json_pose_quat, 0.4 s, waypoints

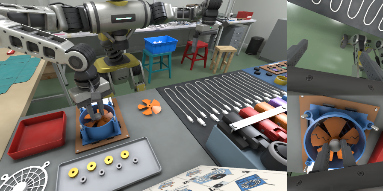R 399 -237 873, 0 0 -100, 26 -96 0, 24. L 266 381 972, 0 0 -100, 0 -100 0, 110. Base. Camera 789 -259 1223, -70 38 -60, 47 88 0
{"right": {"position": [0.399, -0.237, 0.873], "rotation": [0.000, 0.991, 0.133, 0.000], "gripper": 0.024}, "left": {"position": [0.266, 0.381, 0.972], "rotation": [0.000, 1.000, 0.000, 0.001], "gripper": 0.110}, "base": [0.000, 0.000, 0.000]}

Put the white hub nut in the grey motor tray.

{"right": {"position": [0.403, -0.234, 0.898], "rotation": [0.000, 1.000, 0.009, -0.001], "gripper": 0.000}}
